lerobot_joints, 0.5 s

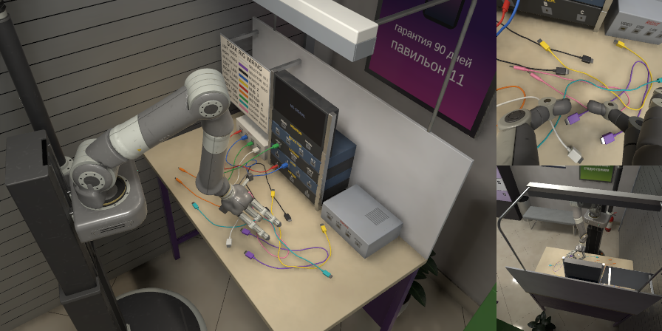R joints 17 51 17 136 23 -46 66, 535 3 90, 55 0 -83, 23 -96 15, 25, tips 0 -25 158, 30 125 157, 0 23 160, -30 125 157. Torso joints 953. Camera 146 -994 1338, 25 68 -69, 94 -35 0
{"j1.pos": 17.2, "j2.pos": 50.6, "j3.pos": 16.6, "j4.pos": 136.5, "j5.pos": 22.8, "j6.pos": -46.5, "j7.pos": 65.6, "grip.pos": 16, "thumb_x.pos": 0.0, "thumb_y.pos": -25.1, "thumb_z.pos": 157.6, "index_x.pos": 30.3, "index_y.pos": 125.0, "index_z.pos": 156.8, "middle_x.pos": 0.0, "middle_y.pos": 23.0, "middle_z.pos": 160.5, "ring_x.pos": -30.3, "ring_y.pos": 124.9, "ring_z.pos": 156.6, "t1.pos": 953.0}

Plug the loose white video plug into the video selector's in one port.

{"j1.pos": 8.5, "j2.pos": 52.2, "j3.pos": 17.9, "j4.pos": 135.5, "j5.pos": 49.1, "j6.pos": -56.1, "j7.pos": 76.3, "grip.pos": 17, "thumb_x.pos": 0.0, "thumb_y.pos": -24.9, "thumb_z.pos": 158.0, "index_x.pos": 30.3, "index_y.pos": 124.6, "index_z.pos": 156.9, "middle_x.pos": 0.0, "middle_y.pos": 22.9, "middle_z.pos": 160.5, "ring_x.pos": -30.3, "ring_y.pos": 124.4, "ring_z.pos": 157.3, "t1.pos": 953.0}
